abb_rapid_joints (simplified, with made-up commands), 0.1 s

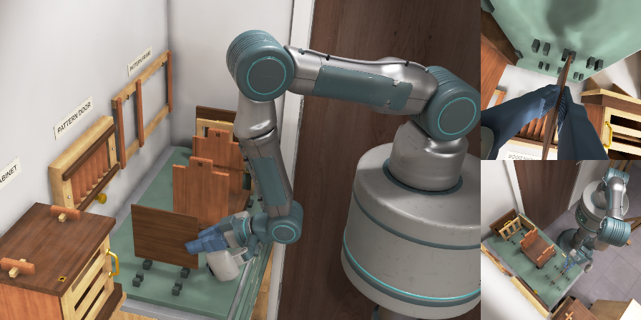R joints -52 70 129 24 -77 9, 418 336 116, 78 36 -51, -41 91 1, 4. Torso joints 433. Base. Camera -259 1067 967, 51 -68 -52, -78 -62 5
MoveAbsJ [-51.9,70.0,128.9,23.8,-76.9,9.3], v10, fine, tool0;
g_MoveTo 3.9;
Set_torso [432.6];
Set_base [0.0,0.0,0.0];

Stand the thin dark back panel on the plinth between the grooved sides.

MoveAbsJ [-50.2,63.9,131.5,24.3,-70.5,10.4], v300, fine, tool0;
g_MoveTo 0.0;
Set_base [0.0,0.1,0.0];
